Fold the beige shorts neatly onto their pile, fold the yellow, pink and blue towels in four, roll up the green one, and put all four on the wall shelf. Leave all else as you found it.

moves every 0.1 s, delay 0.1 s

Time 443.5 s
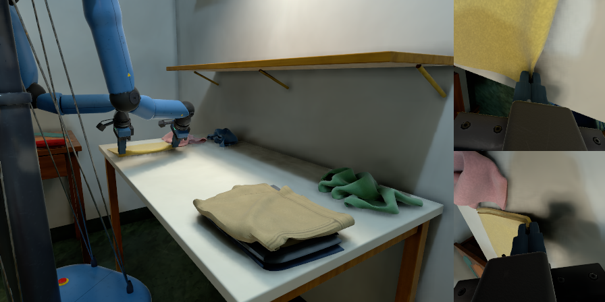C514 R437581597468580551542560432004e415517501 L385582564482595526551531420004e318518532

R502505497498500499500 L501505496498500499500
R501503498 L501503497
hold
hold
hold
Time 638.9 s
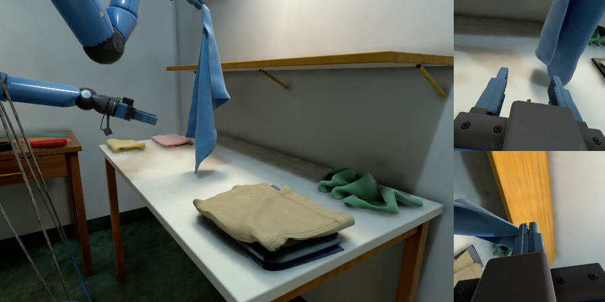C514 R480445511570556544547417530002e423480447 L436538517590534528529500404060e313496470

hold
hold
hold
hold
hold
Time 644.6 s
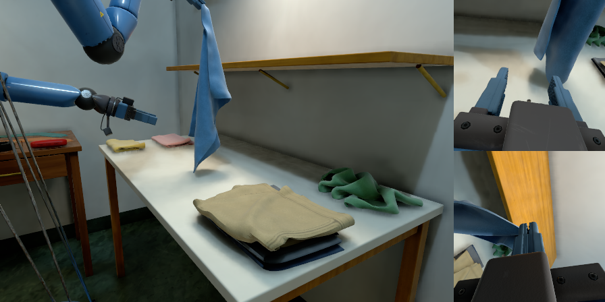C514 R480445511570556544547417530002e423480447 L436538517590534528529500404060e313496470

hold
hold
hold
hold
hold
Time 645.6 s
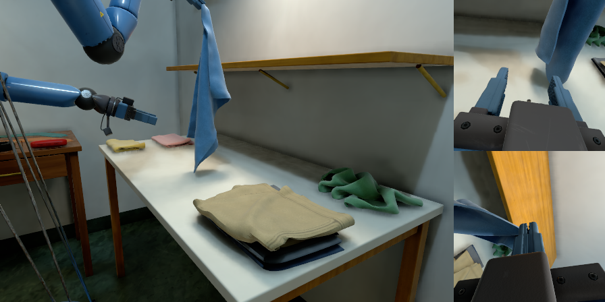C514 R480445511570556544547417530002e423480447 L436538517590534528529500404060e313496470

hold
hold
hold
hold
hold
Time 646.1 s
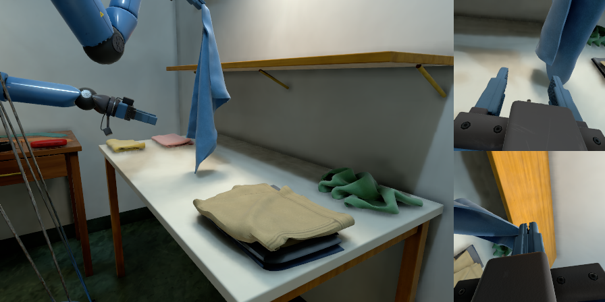C514 R480445511570556544547417530002e423480447 L436538517590534528529500404060e313496470

hold
hold
hold
hold
hold
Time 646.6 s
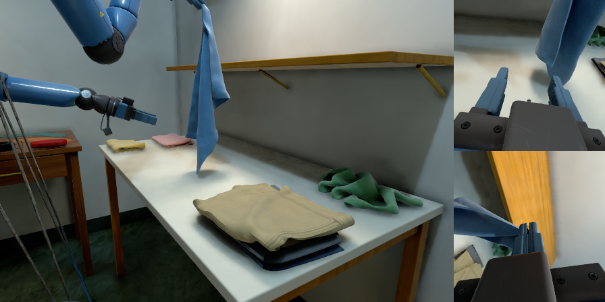C514 R480445511570556544547417530002e423480447 L436538517590534528529500404060e313496470

hold
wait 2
R500501500
R500503500
R500504500
R500504500499500500500
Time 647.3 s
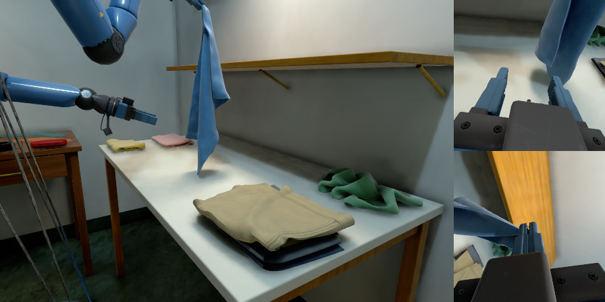C514 R480446511570556544547417530002e423481446 L436538517590534528529500404060e313496470

R499505500
R499506500500500501500
R500507499
R500507499
R500506500499500500500
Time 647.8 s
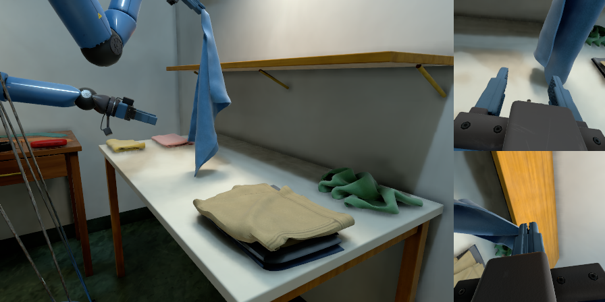C514 R480449511569557544548418530002e422482445 L436538517590534528529500404060e313496470

R500506500
R499506500
R499506500500500501500
R500506500
R500506499
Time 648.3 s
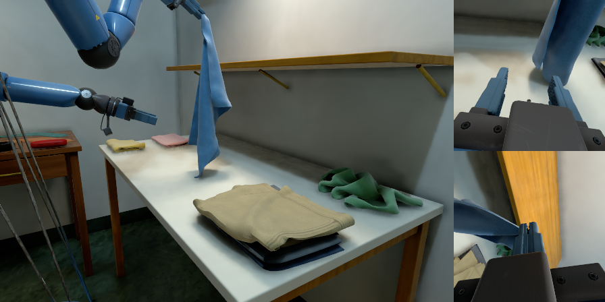C514 R480452511569558543549418531002e422483443 L436538517590534528529500404060e313496470

R500505499
R500503500
hold
hold
hold
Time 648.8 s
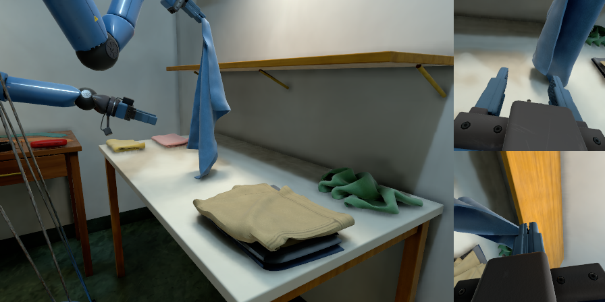C514 R480455511569558543549419531002e421484441 L436538517590534528529500404060e313496470

hold
hold
hold
hold
hold
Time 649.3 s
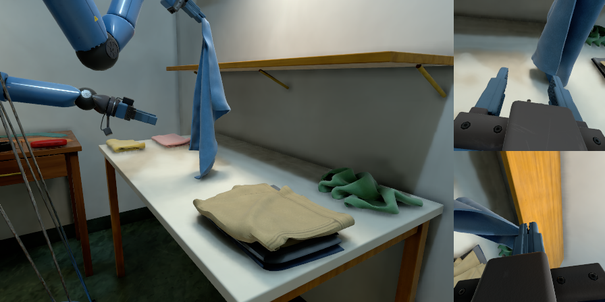C514 R480455511569558543549419531002e421484441 L436538517590534528529500404060e313496470

hold
hold
hold
hold
hold
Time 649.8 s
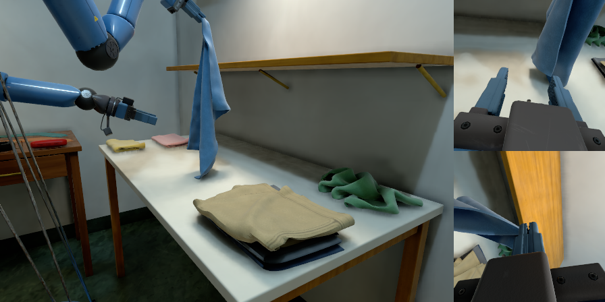C514 R480455512569558543549419531002e421484441 L436538517590534528529500404060e313496470

hold
hold
hold
hold
hold
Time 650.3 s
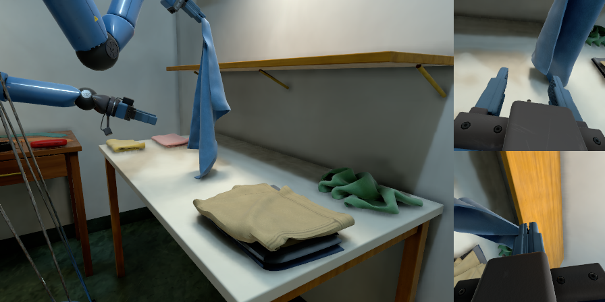C514 R480455511569558543549419531002e421484441 L436538517590534528529500404060e313496470

hold
hold
hold
hold
hold
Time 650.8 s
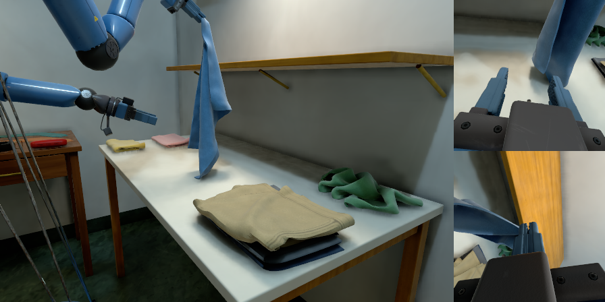C514 R480455511569558543549419531002e421484441 L436538517590534528529500404060e313496470

hold
hold
hold
hold
hold
hold
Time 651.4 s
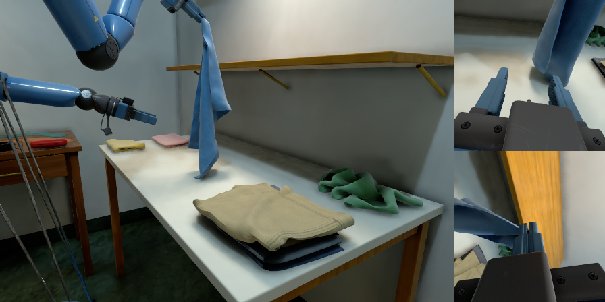C514 R480455511569558543549419531002e421484441 L436538517590534528529500404060e313496470

hold
hold
hold
hold
hold
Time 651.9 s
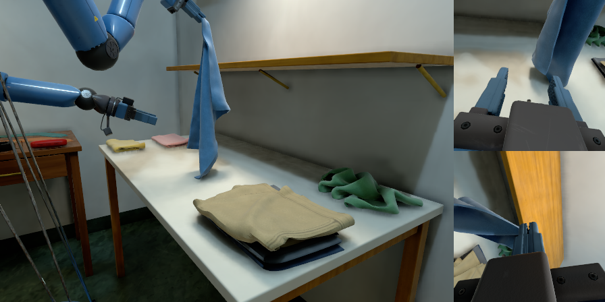C514 R480455511569558543549419531002e421484441 L436538517590534528529500404060e313496470

hold
hold
hold
hold
hold
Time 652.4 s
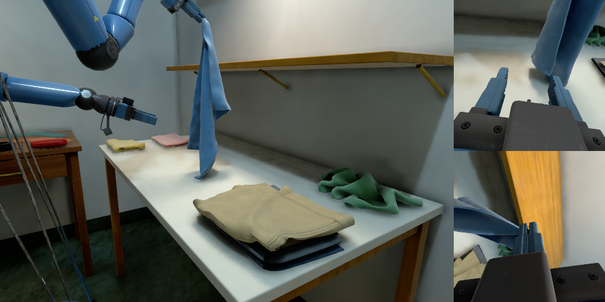C514 R480455511569558543549419531002e421484441 L436538517590534528529500404060e313496470

hold
hold
hold
hold
hold
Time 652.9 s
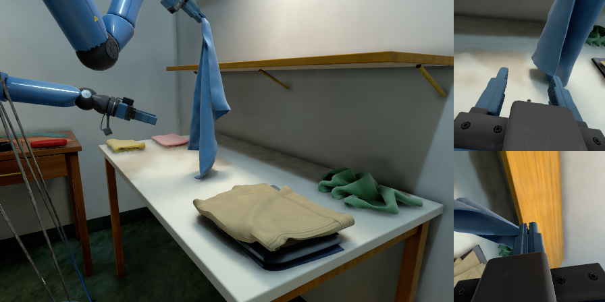C514 R480455511569558543549419531002e421484441 L436538517590534528529500404060e313496470

hold
L503502497497502503500
L507505495495503506500
L509506494494503508500
L510507492493502509500
L511508492493501511500
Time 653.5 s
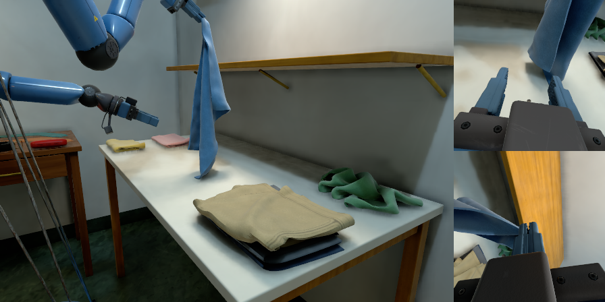C514 R480455511569558543549419531002e421484441 L438540515588542522526496404060e315496472

L512508492493500512503
L512508492494497513500
L512509492495494513500
L513509493497492512500
L514508493499490511500
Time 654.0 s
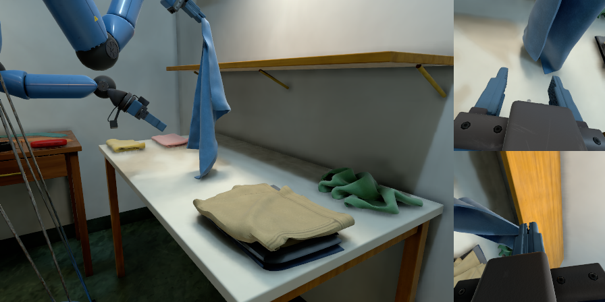C514 R480455512569558543549419531002e421484441 L445545510575563519532491406063e325498477

L514507494502487509500
L513507495503486506500
L513506495505485503500
L513505495506484500503
L513504495507485497500
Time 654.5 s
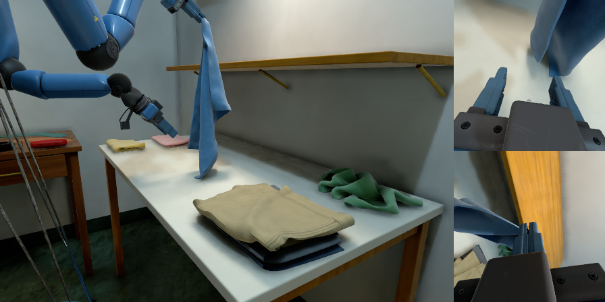C514 R480455512569558543549419531002e421484441 L452549507559572538554500416063e339498479

L512504496508486495500
L512503497508487493500
L511502497507488491500
L510501497507490490500
L508500497506493491500
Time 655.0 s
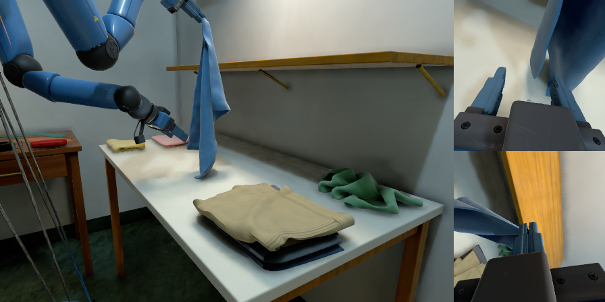C514 R480455511569558543549419531002e421484441 L459551505553558562575504433066e351496477

L504500498503496494500
L501500499
hold
hold
hold
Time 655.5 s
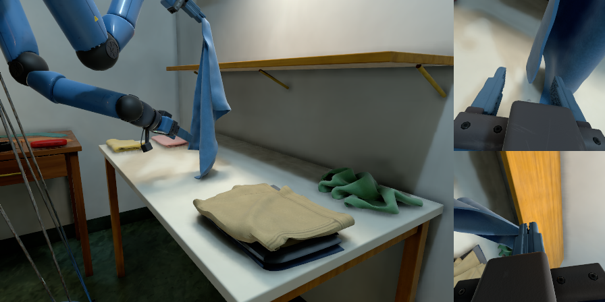C514 R480455511569558543549419531002e421484441 L462552504553550569579500439066e356495475

hold
hold
hold
hold
hold
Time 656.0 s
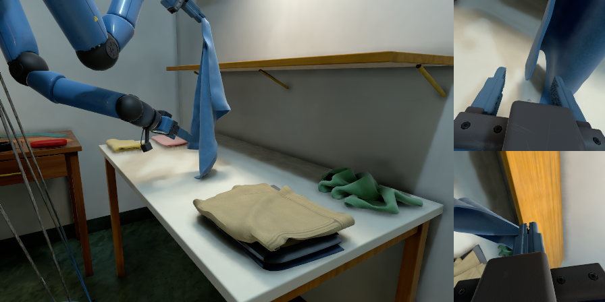C514 R480455511569558543549419531002e421484441 L461552504553550569579500439066e356495475

hold
hold
hold
hold
L500500500500500500497
L503503503
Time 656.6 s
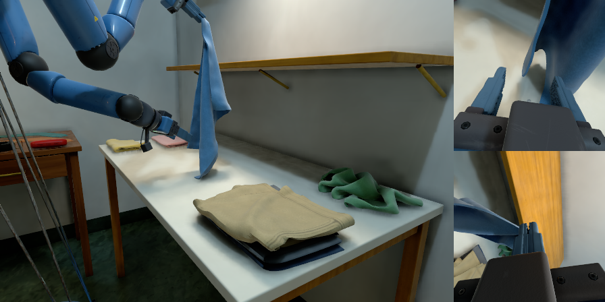C514 R480455511569558543549419531002e421484441 L461552504553550569579500439066e356495475

L506506506
L508509508500500500495
L510510510500500500490
L511511511
L510510510500500500497
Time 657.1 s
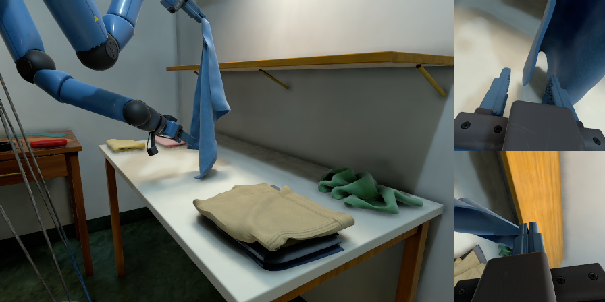C514 R480455511569558543549419531002e421484441 L466556509553550569579500439053e361494476

L508509508
L506507507
L504504504
L501501501
hold
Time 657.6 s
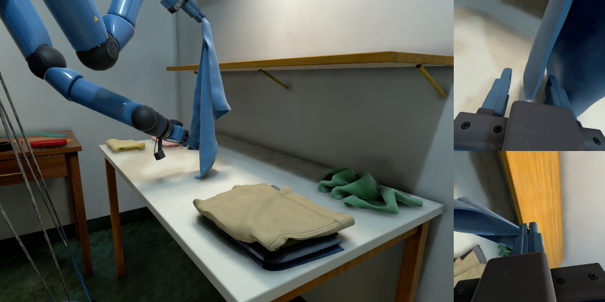C514 R480455512569558543549419531002e421484441 L469560512553550569579500439050e369491477

L499499500500500500475
hold
L500500500
hold
hold
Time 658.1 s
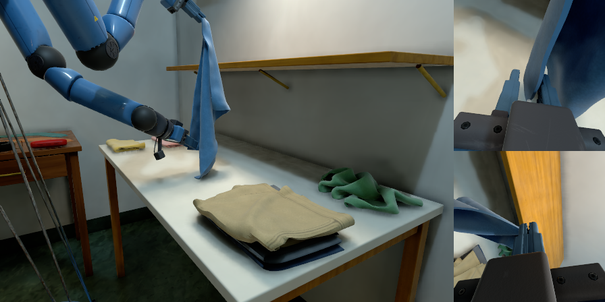C514 R480455511569558543549419531002e421484441 L469560512553550569579500439025e369491477

hold
L500499500500500500475
hold
hold
hold
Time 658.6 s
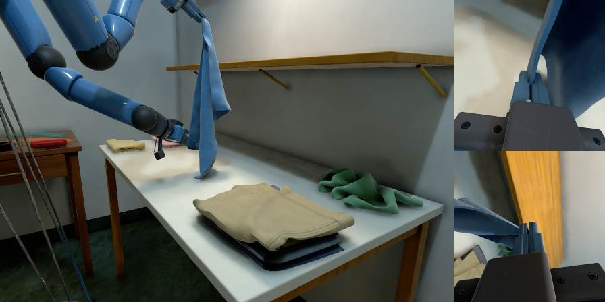C514 R480455511569558543549419531002e421484441 L469560512553550569579500439006e369491477

hold
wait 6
R500500497499500500500 L499498503501502501500
R501500494499500501500 L498496507502504503500
R501500493 L497495510502505504500
R501500493499500501500 L497495510502505504500
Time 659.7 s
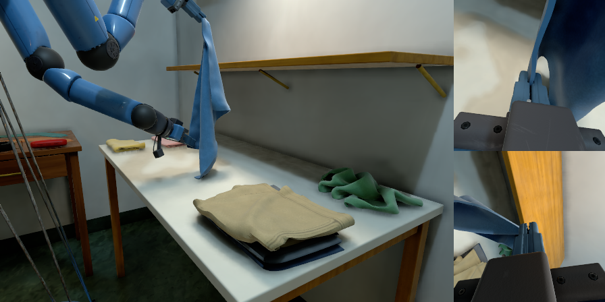C514 R481455510568559543550420532002e422484441 L469559515554550568577504436006e367492477

R502500493 L497494511503506504500
R502500493499500501500 L496493512503506505500
R502501492 L496492512503506505500
R503501492499500502500 L496492513504507505500
R503501492 L496492514504508505500
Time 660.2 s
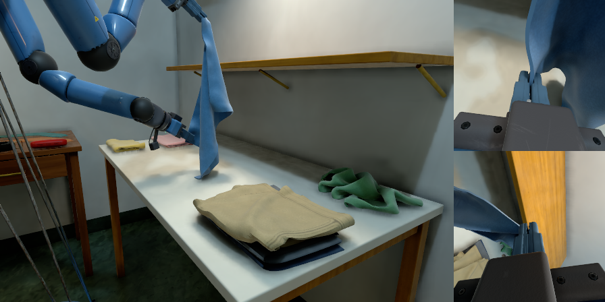C514 R482456506567561542552421533002e423485440 L467555521557552564568514428006e360494480

R503501492499500501500 L495492514504507506500
R503502492499500501500 L494491516504507506500
R504502492499500502500 L494491516504508506500
R504502493498500502500 L494490517504508506500
R504502493 L495489517504508507500
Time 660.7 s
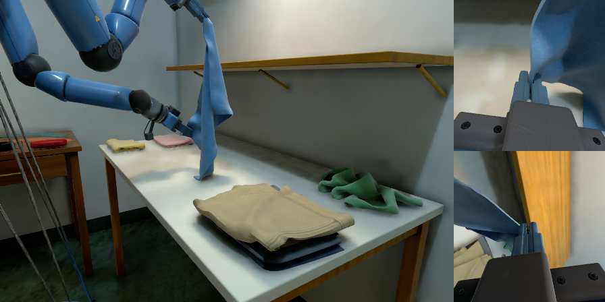C514 R484457502565565541555424534002e424485438 L464551529560554559555526420006e354496482

R504503493499500502500 L494489518504509507500
R504504493499500502500 L493489519505509507500
R504504493498500502500 L492488520505510508500
R505506494 L492488521505510508500
R506508494499500502500 L491488523505510508500
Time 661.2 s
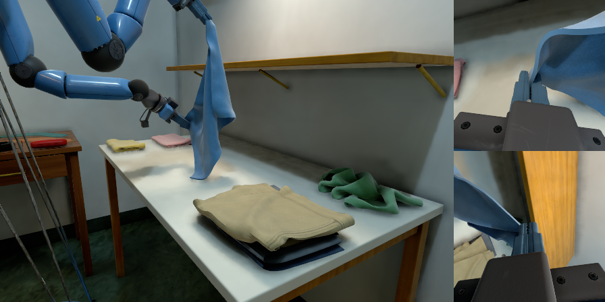C514 R486459498562568539557427536002e426485437 L461545540562558553536539415006e350497484

R507511494499500502500 L490487524505510508500
R508512495498499502500 L489486524506511509500
R509514496498500502500 L489486524506511509500
R508515497499500502500 L490486524505511509500
R508516498499500502500 L490486524505511509500
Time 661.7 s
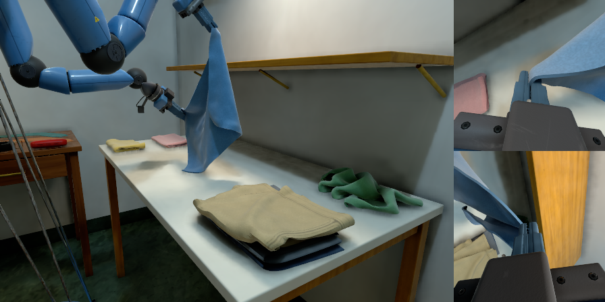C514 R491466496560571537560430538002e428487433 L455538553563563546511551415005e348497487

R508516498498500502500 L491486523506510508500
R507516499498500502500 L492486521506510508500
R507517500499500502500 L494487519505510509500
R506517501499500502500 L494487518505510509500
R505517501499500502500 L496487517504510508500
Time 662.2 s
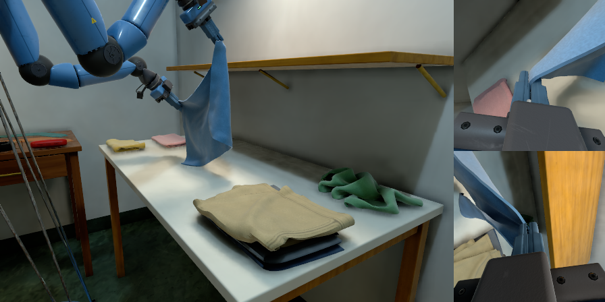C514 R495475495557574535563433540002e428488430 L451530565561568540486559421005e351495492

R505516502499500502500 L496488515504509507500
R505517502499500502500 L497488515504508506500
R505517502499500502500 L497488515504508506500
R505517502499500502500 L498488514504508507500
R505518502498500501500 L498489513504508507500
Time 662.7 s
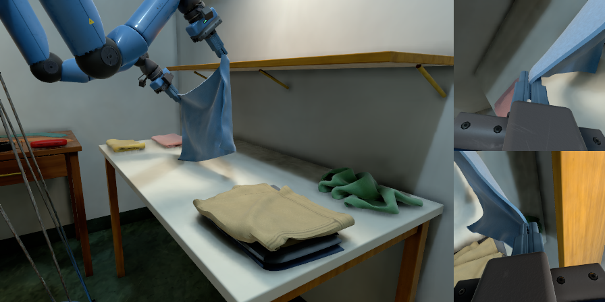C514 R498485496554577534565437541002e427489428 L449524573558573536465562430005e356493499

R505519502498500501500 L498489513504508506500
R505518502 L499489512503507505500
R505518502499500502500 L500490511503507506500
R504517502 L500490510503507506500
R504516503500499501500 L500490509503507505500
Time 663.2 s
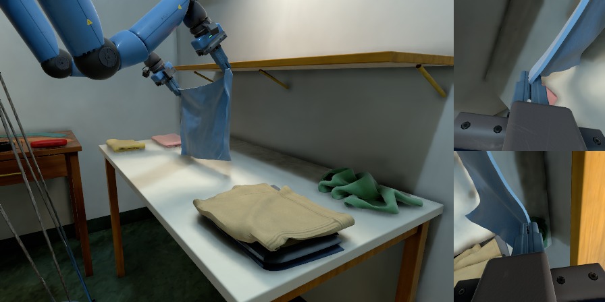C514 R500495498552579532567439543002e427490426 L449519580555577533450562439005e360490506

R504517502499499501500 L500490509503506505500
R504516502499500501500 L501491508503506505500
R504515502499500501500 L501492507503506504500
R504515502499500501500 L501492507503505504500
R504514502499500501500 L501493506503505504500
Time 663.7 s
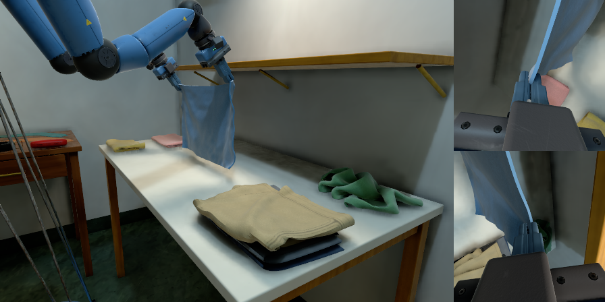C514 R503504499550581531568441544002e427490425 L449514584551580531438560449005e365486511

R504513502500500501500 L501493506503505504500
R503512501500500501500 L501494504502504503500
R501507500 L501496502501502502500
L500498501
hold
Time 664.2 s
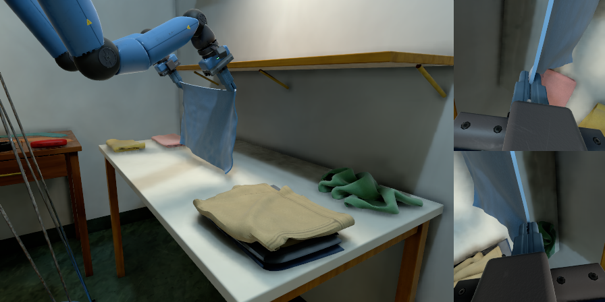C514 R505511500548582531569443544002e427490425 L450511587548582531431557456005e367484514

hold
hold
hold
hold
hold
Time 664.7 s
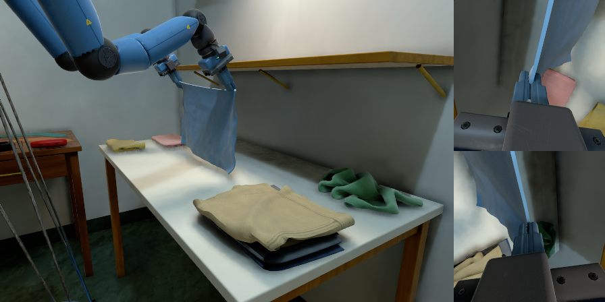C514 R505510500548582531569443544002e427490425 L450511587549582531431557456005e367484514

hold
hold
hold
hold
hold
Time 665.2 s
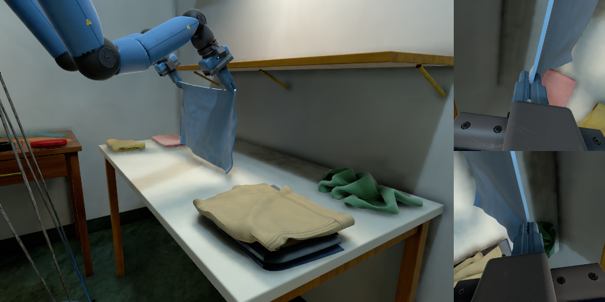C514 R505510500548582531569443544002e427490425 L450511587549582531431557456005e367484514

hold
hold
hold
hold
hold
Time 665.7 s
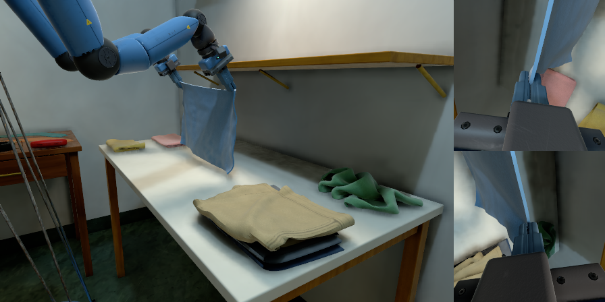C514 R505510500548582531569443544002e427490425 L450511587549582531431557456005e367484514

hold
hold
hold
hold
hold
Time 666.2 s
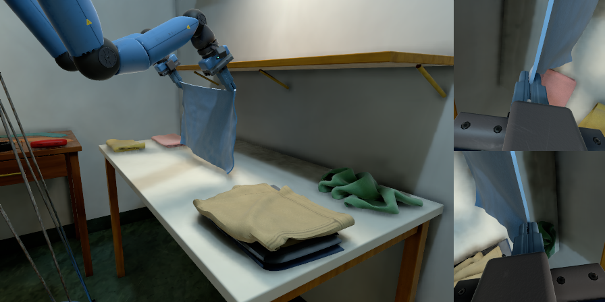C514 R505510500548582531569443544002e427490425 L450511587549582531431557456005e367484514

hold
hold
R509500505501500498500 L508499506501498498500
R518499510502500496500 L517499511503495496500
R521499512503500495500 L519499513504494496500
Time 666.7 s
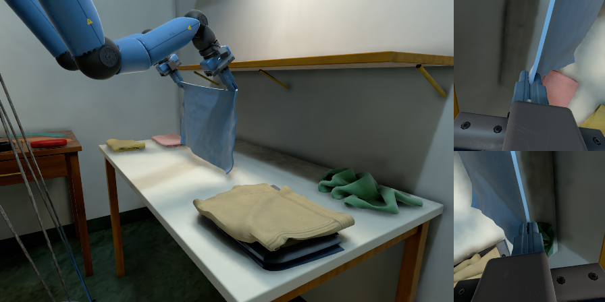C514 R507510502550581532568441544002e428490426 L452511589549581533433559455005e368483514

R519500511503501495500 L518500512504494496500
R517500509503501495500 L515500510504494495500
R513500507503500495500 L511499508504493495500
R510500505504500495500 L509499507504493495500
R509499504504500495500 L508499506504494496500
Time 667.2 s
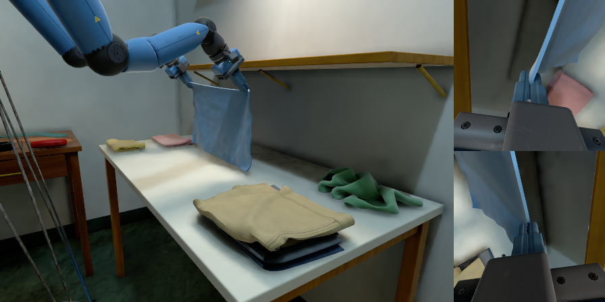C514 R516511507557574536562433540002e431488429 L461511594551574544444568452005e372481515

R507500503503500495500 L505500505504494496500
R505501502503500495500 L503501504504494496500
R502503501502500496500 L501502501503496497500
R499504499 L499503499502498498500
R496506497 L496505498
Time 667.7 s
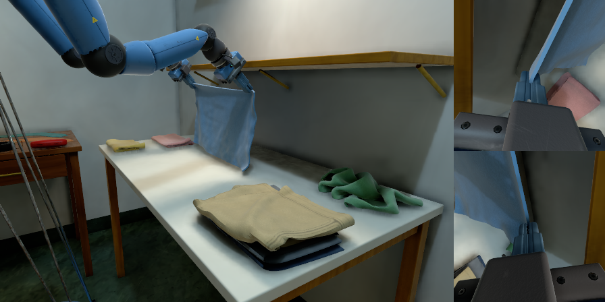C514 R519512509562568539557427537002e430488427 L464512596551568553452573452003e373481513

R495508496 L495508497
R494509496 L493509496
R493509495 L492509495
R491509493 L490508494
R488508492 L488509493
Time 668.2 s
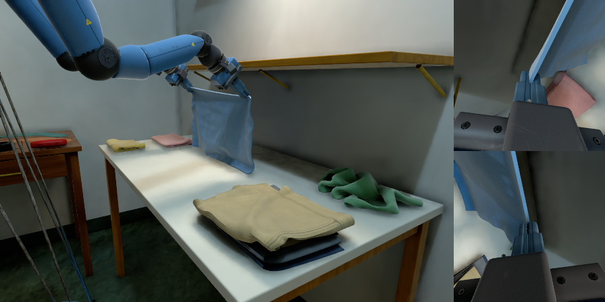C514 R516517506562568539557426537002e428490425 L460516594551567554453574452003e370484511

R485507490 L485507491
R483507489 L482507489
R481508487 L481508488
R480508487 L480509488
R480510487 L480510488
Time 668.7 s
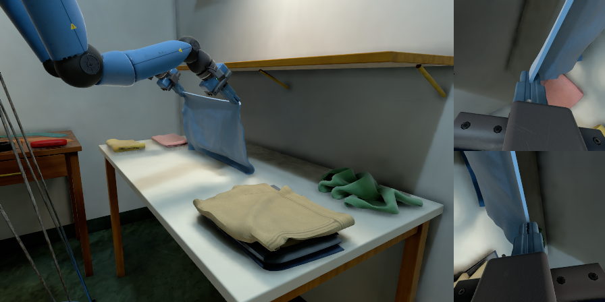C514 R507521501562568539557426537002e421494418 L451521589551567554453574452003e362489505

R481512487 L481512488
R481515487 L481515488
R480517487 L480517488
R480520487 L479520487
R479522486 L479522486
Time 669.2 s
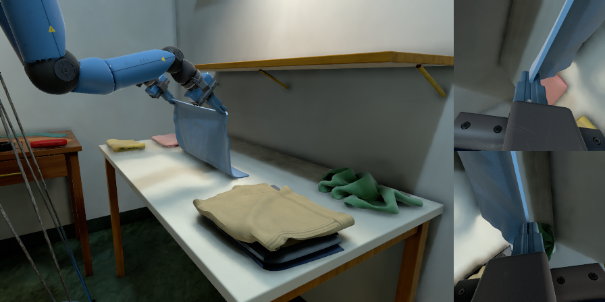C514 R496529494562568539557426537002e412497409 L440529582551567554453574452003e353494497

R478523486 L479523486
R479523486 L478523487
R479524486 L478524487
R478524485 L478524486
R478524485 L478524485
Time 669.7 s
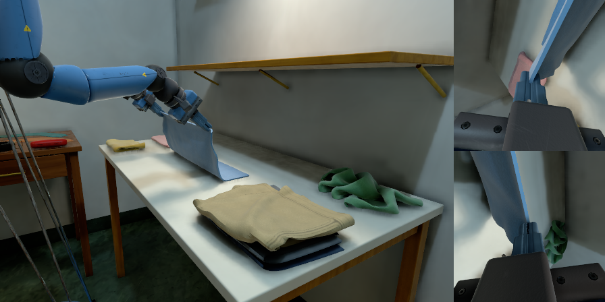C514 R484542486562568539557426536002e404498398 L429542574551567554453574452003e342497488

R478524485501500499500 L478524486500500499500
R477525485 L477525486
R477526485 L476526485
R477525485 L477526485
R477526485 L477526485501499499500
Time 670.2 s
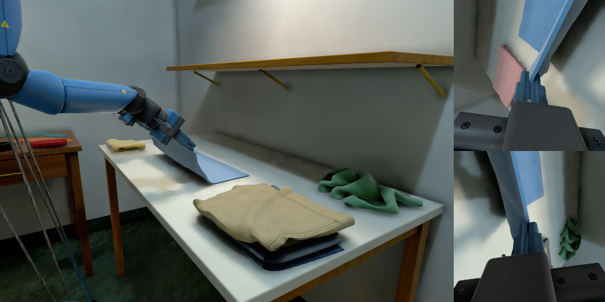C514 R472556478563567540556425536002e398498388 L416556566552567553454574452003e333498479

R478525485500500499500 L478525486
R479524485 L478524486
R480523487 L480523487
R481522488 L481522488501500500500
R483521488500500499500 L482520490
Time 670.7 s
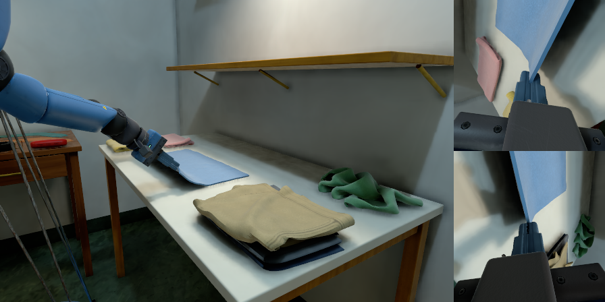C514 R460569471564566540556425536002e396497380 L404570559552566554455575452003e327498472

R484520489501500499500 L483519490501500499500
R484519490 L484519490
R485517490 L485518491
R486517490 L486517491
R488515491500500499500 L487515492
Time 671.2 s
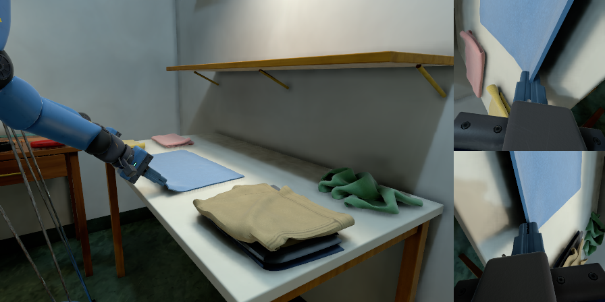C514 R451580465564565541555424535002e398496378 L396580553553565555455576453003e325497468

R493509495 L492509495
hold
hold
R500500500
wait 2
R500497499500500500510 L500497500500500499510
